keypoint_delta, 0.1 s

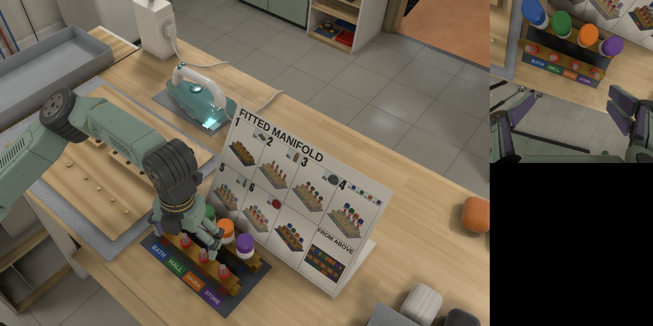R -131 796 463, 0 100 0, 94 0 -35, 115. Base. Camera 981, -1 76 65, 100 1 0

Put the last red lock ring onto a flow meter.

done
